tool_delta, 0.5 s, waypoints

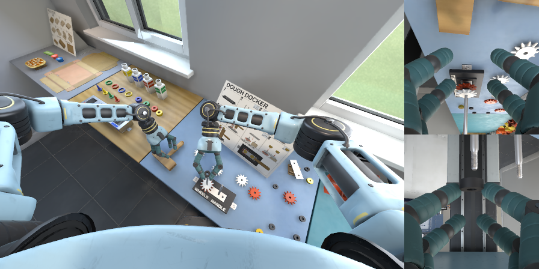R 19 491 166, -7 59 -80, 100 0 -9, 19, tips 19 -17 130, 19 17 131, -19 13 130, -19 -15 130. L -155 584 308, 35 91 -24, 55 0 83, 35, tips 18 26 131, 19 -26 131, -19 -25 131, -19 25 131. Base. Camera 704, 0 83 56, 100 0 0

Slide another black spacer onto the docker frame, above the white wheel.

R565503548499500501485t500501500i500497499m500500500 L500500500500500500499t500500500i500500500m500500500r500501501 B500500500
